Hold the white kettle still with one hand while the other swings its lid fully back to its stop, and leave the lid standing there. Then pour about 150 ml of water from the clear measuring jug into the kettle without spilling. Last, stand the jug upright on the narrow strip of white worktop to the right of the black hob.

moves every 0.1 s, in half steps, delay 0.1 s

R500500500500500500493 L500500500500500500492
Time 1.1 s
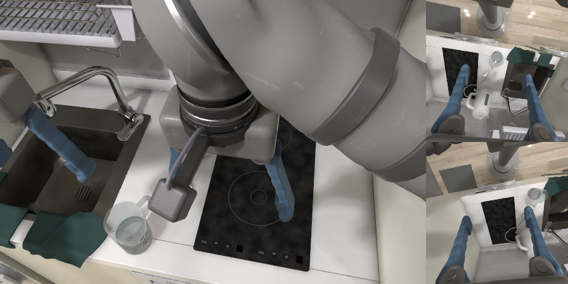C552 R498592299500600500402500522124e564565264 L432595317500600500403500522124e356565316

R500504508 L492506502500496494500
R501512524500502500487e496496500 L480512505501492486485
R501526546498510498500e491498510 L475520515498484470500
R500538566496522496493 L480522529495474450479
R500546580494536494500 L494522544490468433500
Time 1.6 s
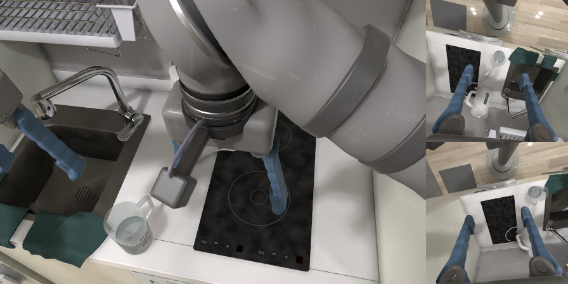C552 R498594303501600500403501525106e563565265 L429597319510600500402510517104e351569317

R497550588494546492493 L505520552484466425492
R497552590496550492500 L515518557478470421500
R497552588500552494494 L523516559474474420493
R499554588502554498500 L527514564474476420500
R499554588504556500493 L527510562476474423492
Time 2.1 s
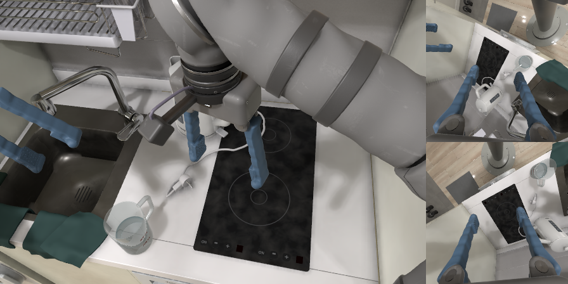C552 R498605321505600495416507555091e558567275 L431601330559580496420559492086e329597321

R499554588506556502500 L527510560476474425500e421610446
R499554588508554504493 L527510560474474426492e431594438
R501552590508554506500 L527510564470476428500e443582441
R503552590510554509494 L528512566466476430493e457572450
R505554590509554511500 L528512572460476432500
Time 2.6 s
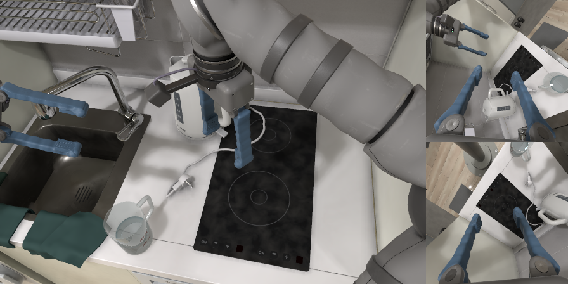C552 R497616340501600498444502583072e556576286 L437603342592539499463587467065e314620311

R507554589511554515493 L530516576454476431492
R509554591511552517500 L531520584448474433500
R509552591511552519496 L533524592443474437495
R509552591511552521500e512572531 L533530598439472443500
R509552591511552523500e514576529 L534534606437470448500
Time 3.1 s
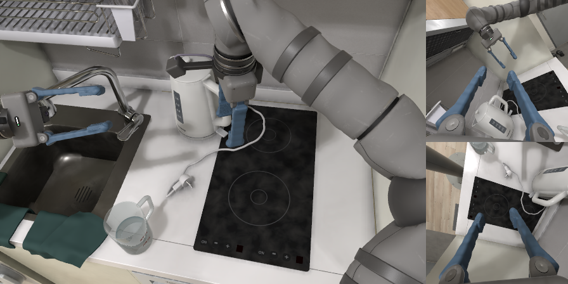C552 R499627358491599506479492598060e557587294 L443607358599495511511576436050e311634307

R511554589511550525500 L538540612432466456500
R511554589511550525500 L540544618432462464500
R511554589511548527500 L541548622433456474500
R511554589510548529500 L541552622439452485500e547454563
R511554589510548533500 L537556622446446495500e556436569
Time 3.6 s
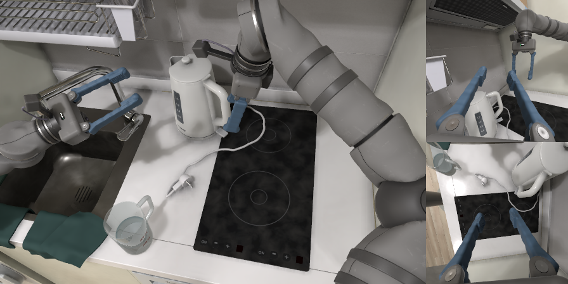C552 R500638377477596518517486598060e559602300 L450615382589480542546532417050e319644315

R511554589510548535500 L535560622454444505500e568436574
R511556589508546536500 L533564620459442514500e586442579
R509556587506546536500 L535568620465442520500
R506556578504542536500 L534566612465446522500
R500550568504538532500 L531558600463456520500
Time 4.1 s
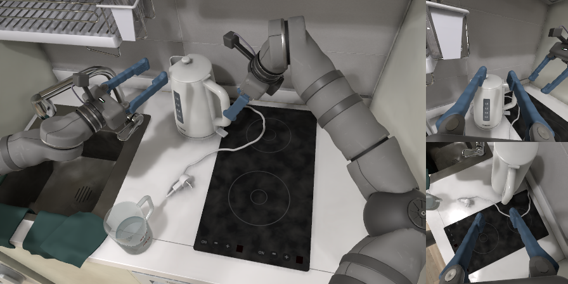C552 R502649395463587532551491585060e560619303 L457628408565501576575510435050e333634330

R497542552503530526500 L528544578465466512500
R492532538503522520500 L523532559470476500500
R493522524501514514500 L518520537480486495500
L511508521488492495500
R498504504502502502500
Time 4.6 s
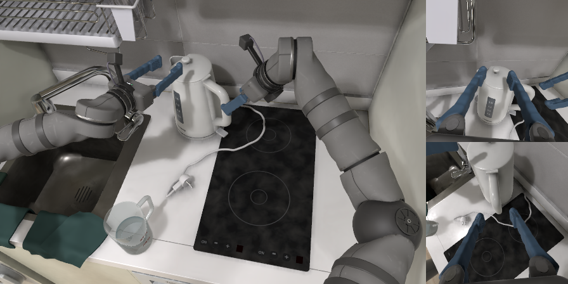C552 R502657404456580539567500574060e559630304 L462637422549521585586501450050e350629340

hold
hold
R498502500 L502500502
R492514506 L509504515
R485528513500500500497 L518510529
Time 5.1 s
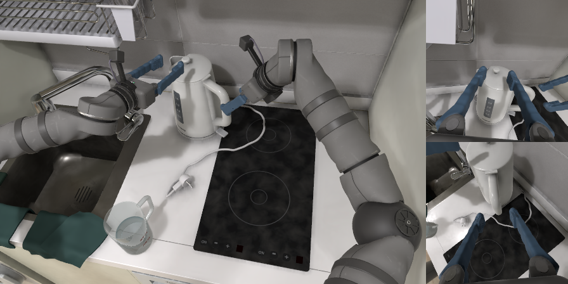C552 R501657404456580540567500574060e559631304 L462637422548522585587500450050e352628341

R477546525 L529520548
R470556530500500500490 L537526560500500500493
R468556528 L535526560
R473548525500500500482 L531524552502500500488
R481536517 L522516537
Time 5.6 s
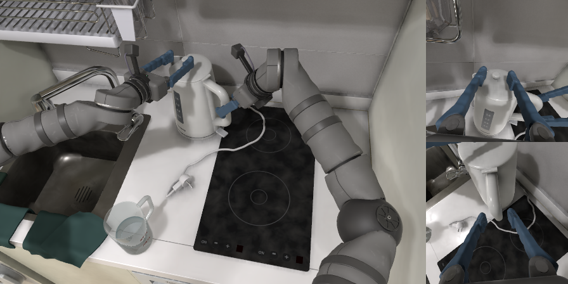C552 R496666409455580540567500574045e554634307 L468641433548522585587500450041e359630344

R485526511 L517512525
R494514508 L509508515
hold
hold
R500500500500500500472 L500500500500500498479
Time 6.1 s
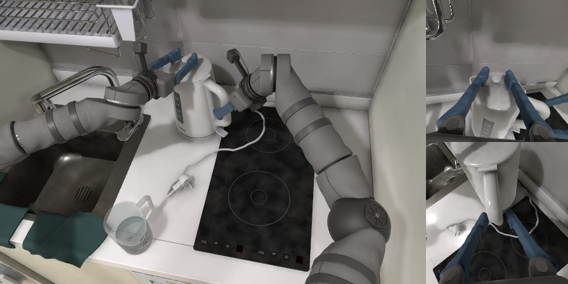C552 R494671411455580540567500574042e551637309 L471644437548522585587501450038e364632345

hold
hold
hold
hold
hold
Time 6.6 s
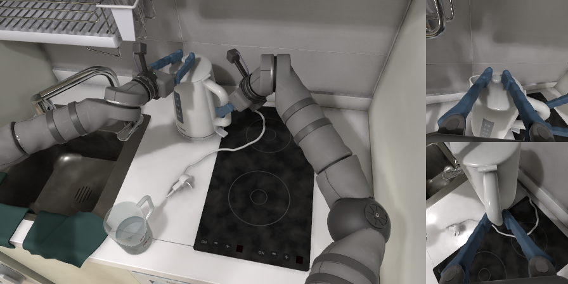C552 R494671411455580540567500574024e551637309 L471644437548521585587500451022e364632345

L500498500500502502493
L502494498504500504504
L502490498509500511500
L504484494515500517500
L506480494521500521500
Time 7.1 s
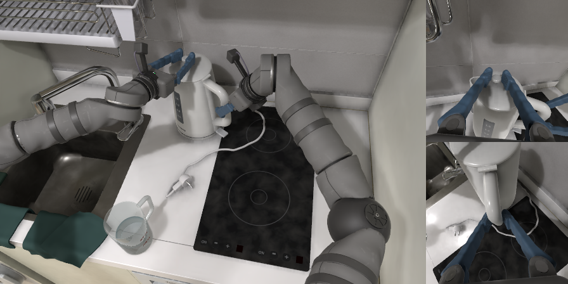C552 R494671411455580540567500574024e551637309 L471643437548520585587504451022e364631345

L509476490525500525500
L511474489529500528500
L513472487532500532500
L515472487532500532500
L515474485532500532500
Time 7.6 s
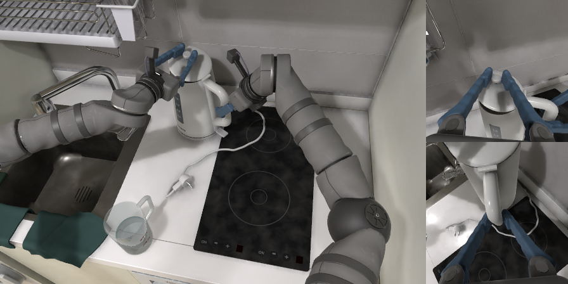C552 R494671411455580540567500574024e551637309 L473638435544513589583531454022e367629346

L515476485530500532500
L517478483530500532500
L517480483530500532500
L519480483532502532500
L519482481532502532500
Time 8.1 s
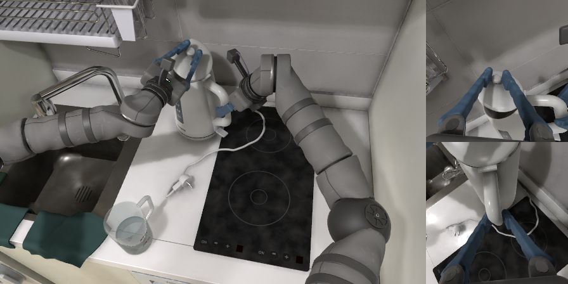C552 R494671411455580540567500574024e551637309 L477633431542503591573558464022e370627347

L519482481532502532500
L521484479532502532500
L521486479532502532500
L521488479532500532500
L521490479532500532500
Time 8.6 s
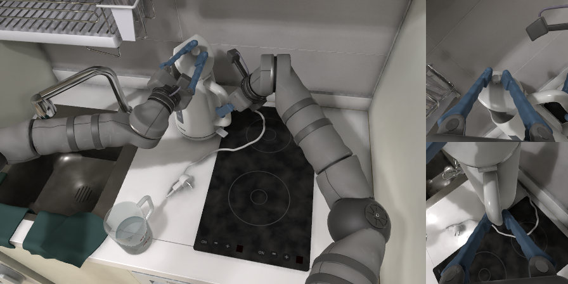C552 R494671411455580540567500574024e551637309 L481631427543492590557580480022e373625347

L523492479532500532500
L523494479532500532500
L521494479532500532500
L521496481528500530500e514482501
L517498483525500527500e514482501
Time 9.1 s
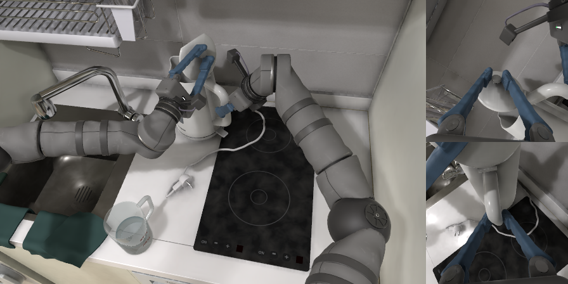C552 R494671411455580540567500574024e551637309 L486630422546482587537593499022e376624348

L515498487521500521500e512484501
L511498491515500517500
L506496494
hold
L502494498504500502500
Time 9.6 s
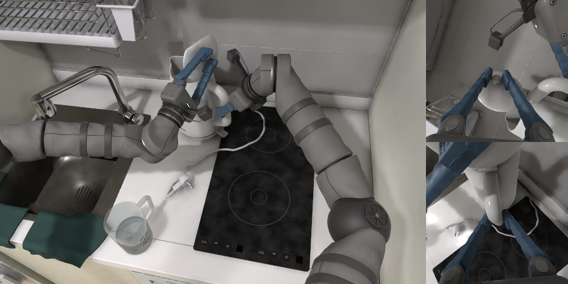C552 R494671411455580540567500574024e551637309 L488631420548479585525596509022e378622348

hold
hold
hold
L500498500500500500500
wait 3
R498500500500502500534 L500500498500500500526
hold
hold
R500500500 L500502500
hold
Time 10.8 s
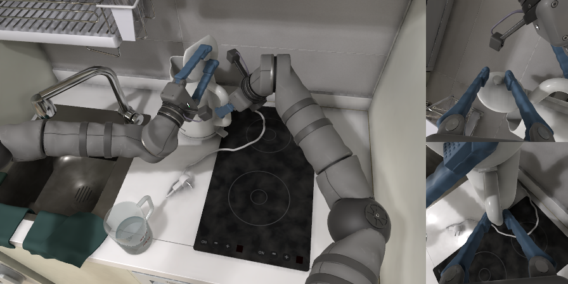C552 R494671411455580540567500574037e551637309 L488630420548478585525596510048e378621348

hold
R502496498 L498504494
R506490494 L491504481500502498500
R513478489 L480504463496506494500
R521464483 L463502440493512490500
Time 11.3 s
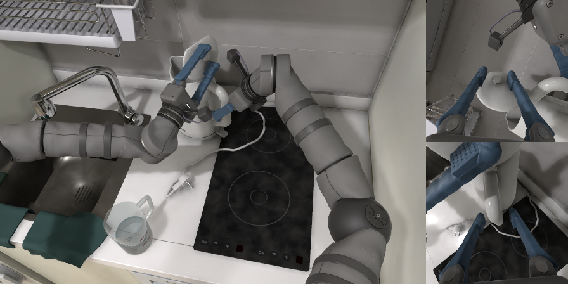C552 R494670411456580540567500574058e552637308 L488631419549479585525596510049e377622348

R529452480 L450500421483520483500
R537440478 L437494400475532479500
R543434478498498500500 L428486388465542476500
R553430483496496500500 L420480381457552476500
R561436489492492500500 L420478381451556477500
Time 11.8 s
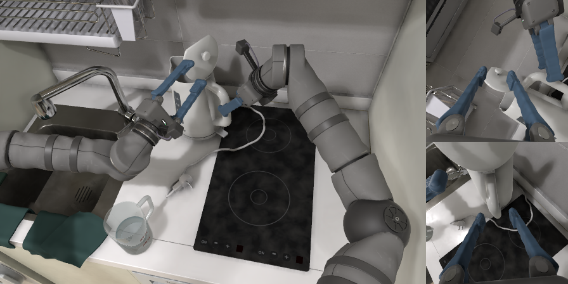C552 R500660407456580540567500574058e557632306 L478630403559483579536593493049e358622343

R574450496488492499500 L424480386449556481500
R580466498488490499500 L430484396449554483514
R586482495488490499500 L439490410453552489500
R587492489490492499500 L446496423454550491528
R579500484492494500500 L450502431456550496500
